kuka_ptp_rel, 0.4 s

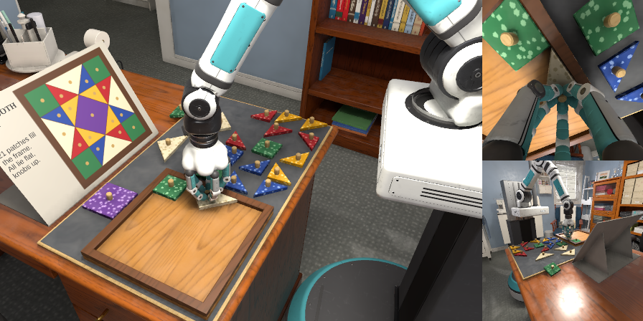R joints -17 38 113 0 29 -154, 516 143 58, 0 0 -100, -99 14 0, 9, tips 0 -13 146, 11 -3 147, 7 10 146, -7 10 147, -12 -4 147. Torso joints 686. Base. Camera 241 770 704, 23 -74 -63, -95 -30 1

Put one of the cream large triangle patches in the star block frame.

PTP_REL {A1 0.06, A2 0.38, A3 -0.12, A4 0.00, A5 -0.26, A6 -0.06}
GRIP(13.7)
SET_thumb({thumb_x 0.5, thumb_y -9.5, thumb_z 3.4})
SET_index({index_x 13.8, index_y -3.5, index_z 5.5})
SET_middle({middle_x 6.6, middle_y 10.2, middle_z 4.2})
SET_ring({ring_x -6.4, ring_y 10.9, ring_z 4.1})
SET_little({little_x -13.9, little_y -5.2, little_z 6.1})
